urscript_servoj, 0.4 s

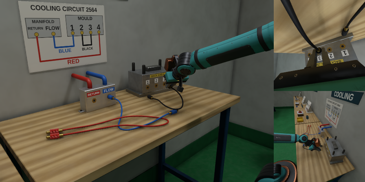R joints 18 -15 127 -47 31 63, 571 -250 69, 52 -56 -65, 74 68 0, 17. Camera 238 853 383, 41 -86 -29, -90 -43 -2
servoj([0.3071, -0.2670, 2.2179, -0.8203, 0.5424, 1.0973])
rq_move(216)

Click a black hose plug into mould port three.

servoj([0.5034, -0.2459, 2.2193, -0.2115, 0.2995, 0.2567])
rq_move(255)
